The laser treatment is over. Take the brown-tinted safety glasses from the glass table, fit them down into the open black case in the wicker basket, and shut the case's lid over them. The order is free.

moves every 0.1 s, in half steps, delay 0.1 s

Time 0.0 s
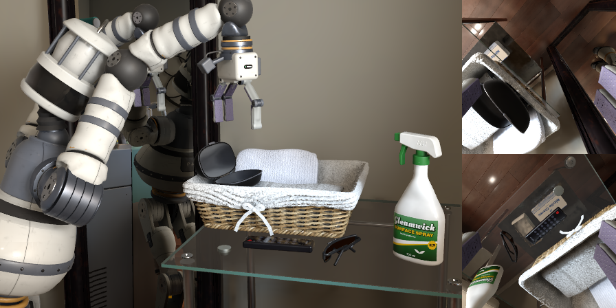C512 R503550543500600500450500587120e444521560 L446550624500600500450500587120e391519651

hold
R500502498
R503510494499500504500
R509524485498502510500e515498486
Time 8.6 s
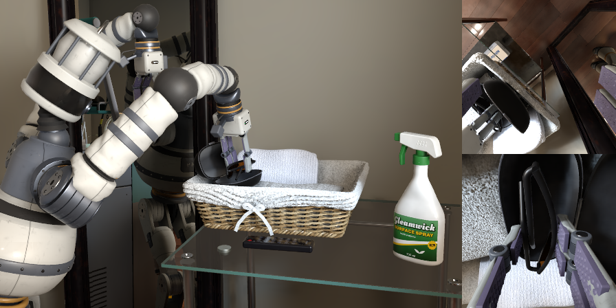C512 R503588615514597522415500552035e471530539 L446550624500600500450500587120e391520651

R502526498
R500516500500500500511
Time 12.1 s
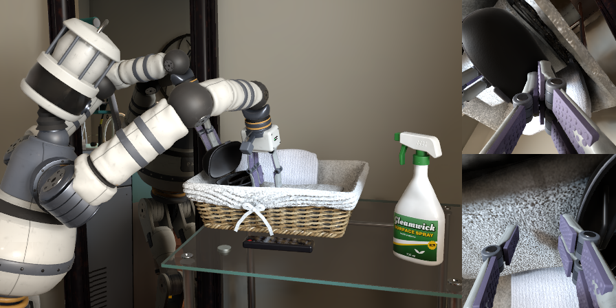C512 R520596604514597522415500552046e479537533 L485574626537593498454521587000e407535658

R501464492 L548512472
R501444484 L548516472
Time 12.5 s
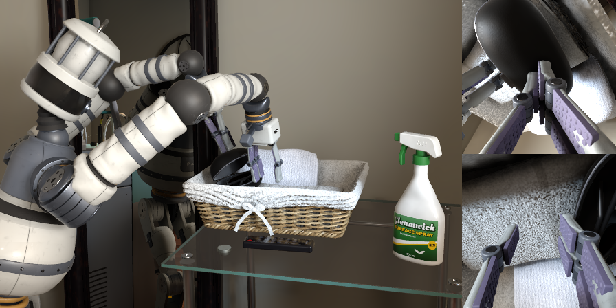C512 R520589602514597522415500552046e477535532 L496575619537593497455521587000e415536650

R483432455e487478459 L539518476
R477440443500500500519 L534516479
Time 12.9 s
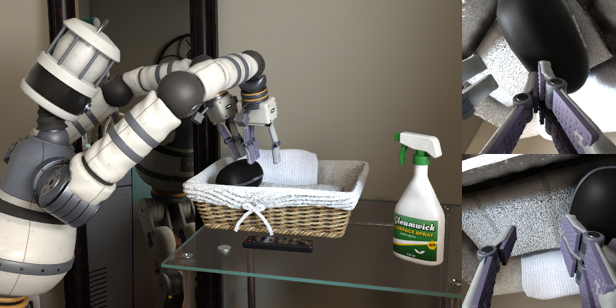C512 R517576594514596523415500552061e474531524 L504579615537593497454521587000e422540642

R476464449e500506453
R486478465e501506470
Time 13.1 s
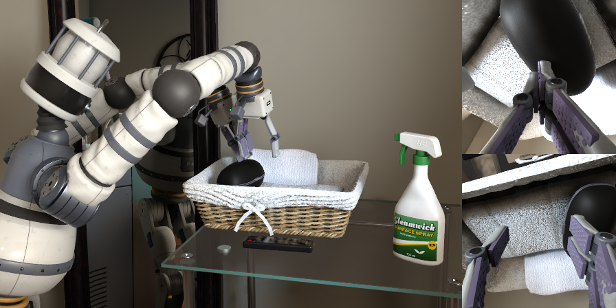C512 R515572589514596523415500553068e474530517 L506579614538593498455521587000e423541640

hold
R499498496
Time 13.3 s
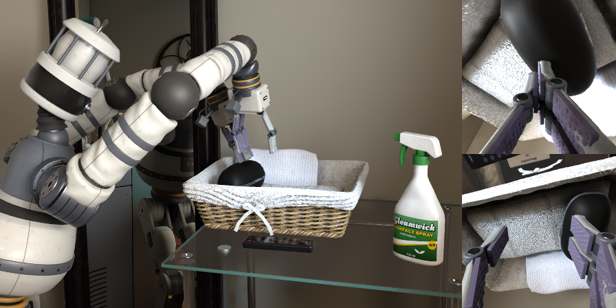C512 R513568583514596522415500552070e474531513 L506580613538593498455521587000e423541640

hold
hold
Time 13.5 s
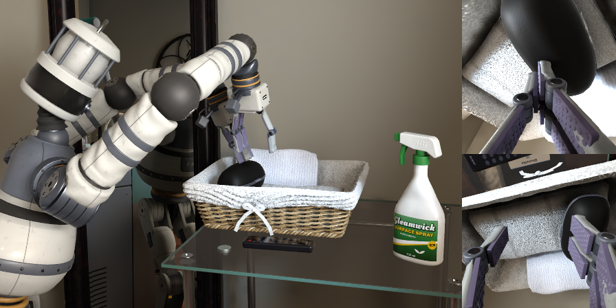C512 R513568583514597522415500553070e474531513 L506580613538593498455521587000e423541640

L496476501
L487450502500500500513e493486493
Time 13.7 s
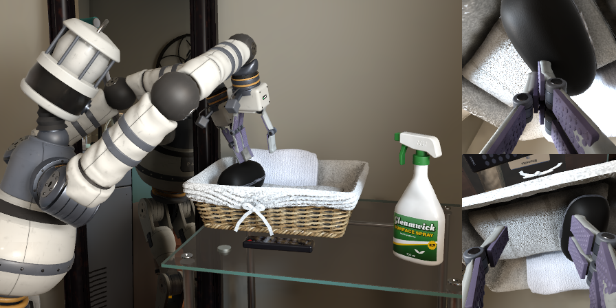C512 R513568583513597522415500553070e474531513 L506580613538593498455521587000e423541640

L474428500e485476493
L461422501500500500540e476468500
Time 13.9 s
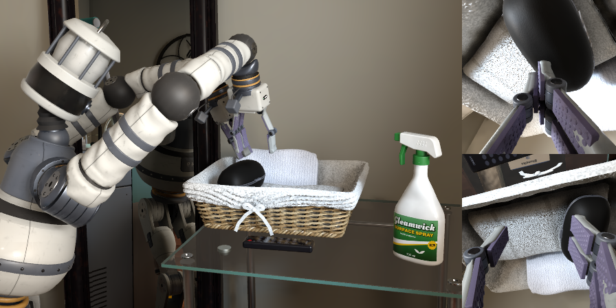C512 R513568583513597522415500552070e474531513 L505576613538593497455521587000e423539639

L445422503500500500540
L433428503500500500540
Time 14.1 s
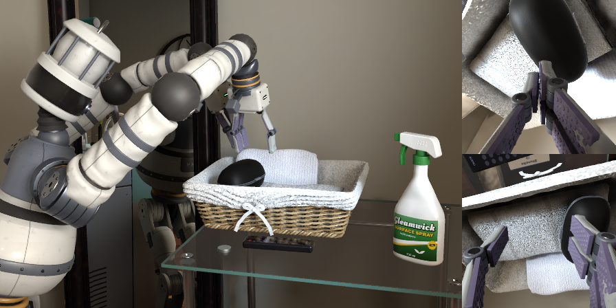C512 R513568583513597522415500552070e474531513 L502568613538592497455521587007e420537639

L439446502500500502540
L453460502
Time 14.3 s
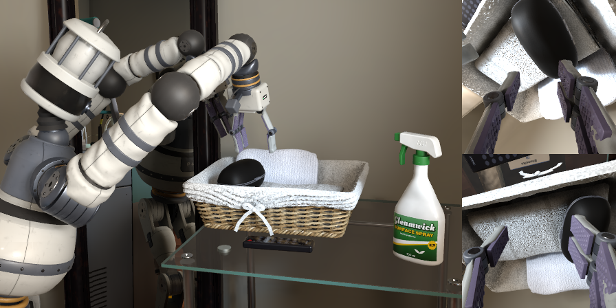C512 R513568583513597522415500552070e474531513 L495561614539592498455521587047e416532641

L473480501
L490494500
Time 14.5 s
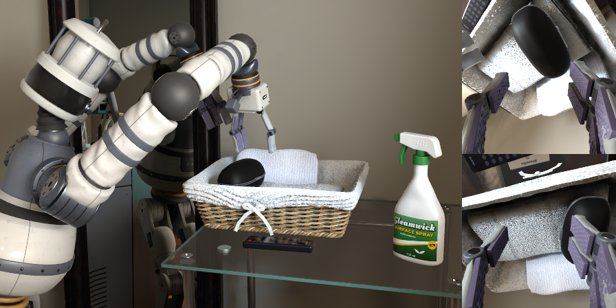C512 R513568583513597522415500552070e474531513 L490556614538592497455521587070e412529643

hold
hold
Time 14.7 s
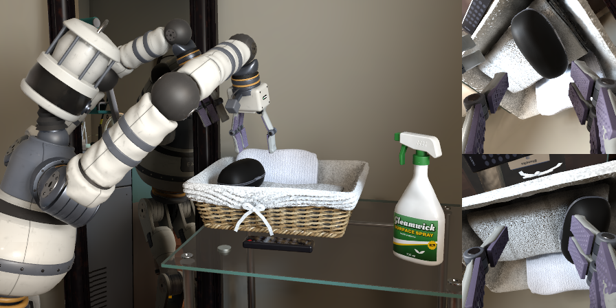C512 R513568583513597522415500552070e474531513 L489555614538592497455521587070e411529643

hold
hold
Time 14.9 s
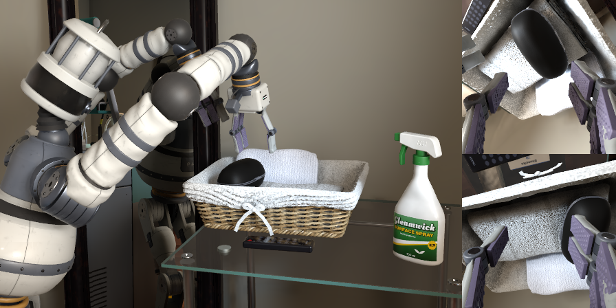C512 R513568583513597522415500552070e474531513 L489555614538593497454521587070e411529643

hold
hold
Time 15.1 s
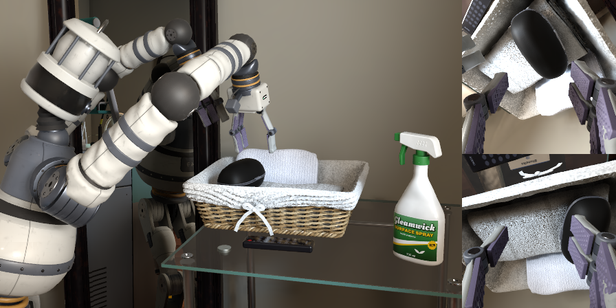C512 R513568583513597522415500552070e474531513 L489555614538593497454521587070e412529643

hold
hold
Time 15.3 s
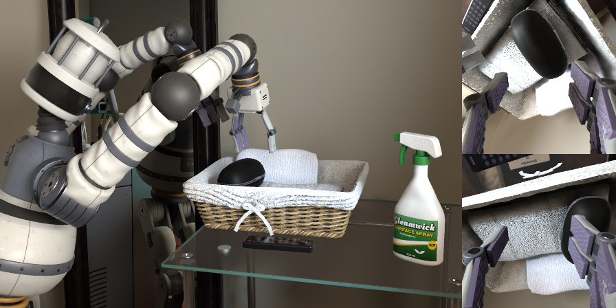C512 R513568583513597522415500552070e474531513 L489555614538593497454521587070e412529643

hold
hold
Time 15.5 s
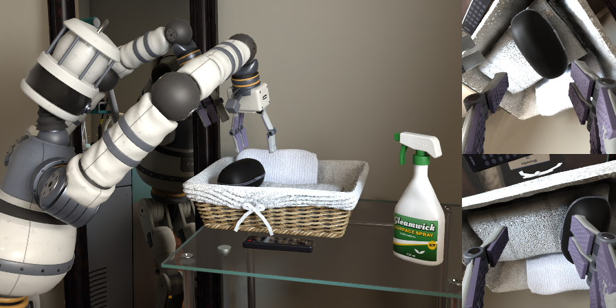C512 R513568583513597522415500552070e474531513 L489555614538593497454521587070e412529643

done
